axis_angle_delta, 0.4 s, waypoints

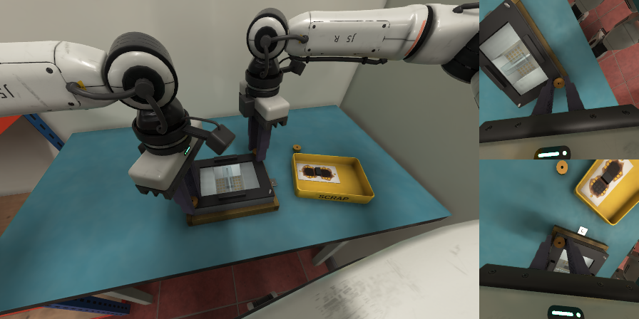R 449 -194 71, 0 0 -100, -100 -4 0, 33. L 362 -5 71, 0 0 -100, -83 56 0, 24. Base. Camera 145 -28 405, 64 -24 -73, -36 -93 0

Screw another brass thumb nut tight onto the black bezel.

right position: -0.1 0.0 0.0; rotation: 0.00 0.00 1.00 51.0
left position: -0.1 -0.1 0.0; rotation: 0.00 0.00 -1.00 51.0; gripper: 1.3
base: 0.1 0.0 0.0
